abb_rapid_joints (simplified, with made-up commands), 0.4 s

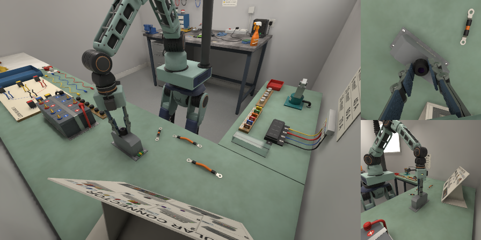R joints -27 38 -21 97 17 50 -54, 534 109 963, -1 0 -100, -80 60 1, 32. Torso joints 408. Base. Camera 779 624 1406, -60 -50 -62, -61 79 -4
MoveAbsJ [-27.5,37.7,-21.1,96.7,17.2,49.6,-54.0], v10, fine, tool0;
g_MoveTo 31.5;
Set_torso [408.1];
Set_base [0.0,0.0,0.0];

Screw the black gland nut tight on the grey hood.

MoveAbsJ [-35.9,40.5,-32.7,96.5,26.8,51.4,-11.9], v150, fine, tool0;
g_MoveTo 23.1;
Set_base [-0.1,0.2,0.0];
